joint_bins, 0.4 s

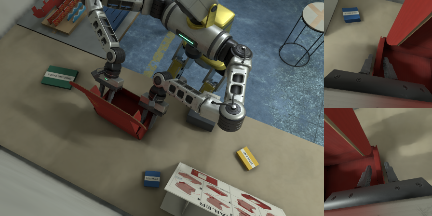R joints 116 39 -117 116 -116 57 -103, 514 -118 55, 63 12 -77, 19 -98 0, 37. L joints 104 30 -101 121 -122 89 -77, 470 100 54, 64 13 -76, 20 -98 -1, 30. Torso joints 225. Base. Camera 696 412 990, -31 -30 -90, -68 73 -1

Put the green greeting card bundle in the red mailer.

153 136 131 111 187 167 124 132 138 151 157 133 171 120 106 90 129 128 128 128
